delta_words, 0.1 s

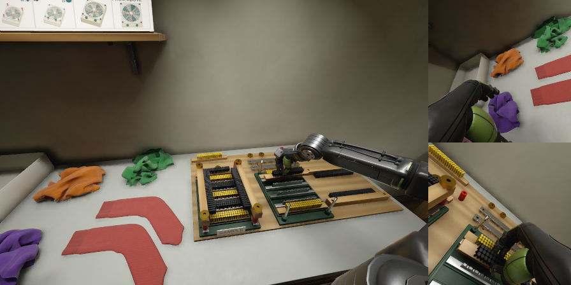R 290 476 527, 5 100 3, -13 -3 99, 16, tips 15 31 124, 24 61 125, 6 63 125, -10 43 55, -22 42 50. L -476 328 158, 0 100 0, 50 0 -87, 96, tips 15 12 123, 21 -106 124, 4 -106 125, -13 -107 122, -28 -104 102. Base. Camera 591, 0 54 84, 100 0 0

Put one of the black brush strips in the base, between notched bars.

R down 4 tipright 1 close 15t502515496i499492498m500495498r500499500l500500500 L right 0 B500500500
